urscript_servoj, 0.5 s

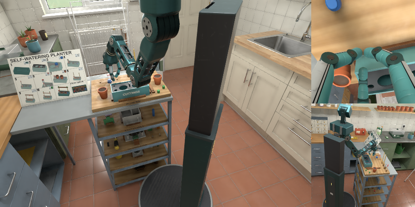R joints 30 28 99 17 -90 158, 514 -213 118, 0 0 -100, -100 5 0, 23, tips 0 -11 152, 9 5 153, -34 19 153. Torso joints 773. Base. Camera -188 588 661, 36 -71 -61, -90 -43 -4
servoj([0.5237, 0.4804, 1.7279, 0.2999, -1.5702, 2.7657])
rq_move(215)
set_thumb([0.000, -0.011, 0.152])
set_index([0.009, 0.005, 0.153])
set_middle([-0.034, 0.019, 0.153])
set_torso([0.773])
set_base([0.000, 0.000, 0.0000])

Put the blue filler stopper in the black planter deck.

servoj([0.5430, 0.6614, 1.3395, 0.5715, -1.5941, 2.1857])
rq_move(200)
set_index([0.008, 0.005, 0.153])
set_middle([-0.044, 0.026, 0.152])
set_base([0.000, 0.000, -0.0002])
